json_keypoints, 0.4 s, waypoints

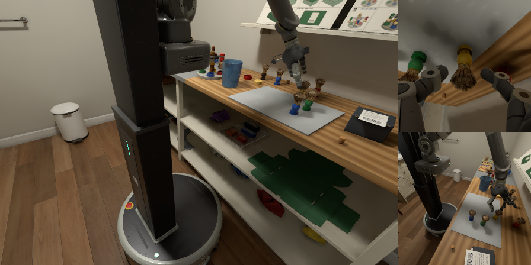R 667 -199 951, 20 -40 -89, 90 44 0, 53, tips 0 -40 176, 30 125 157, 0 37 178, -30 124 157. Base. Camera -310 -583 1226, 54 64 -55, 78 -63 3
{"arm": {"points": [642.9, -151.0, 1058.3, 634.1, -215.8, 951.2, 699.8, -183.2, 951.2], "thumb": [0.0, -39.5, 175.8], "index": [30.3, 124.5, 156.9], "middle": [0.0, 37.1, 178.4], "ring": [-30.3, 124.5, 157.1]}, "base": [0.0, 0.0, 0.000]}

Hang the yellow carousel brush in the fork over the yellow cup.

{"arm": {"points": [653.3, -171.3, 1014.7, 649.0, -233.3, 907.5, 704.9, -205.4, 907.3], "thumb": [0.0, -35.0, 175.8], "index": [30.3, 124.8, 156.7], "middle": [0.0, 31.6, 178.4], "ring": [-30.3, 124.7, 157.2]}, "base": [0.2, 0.0, 0.000]}
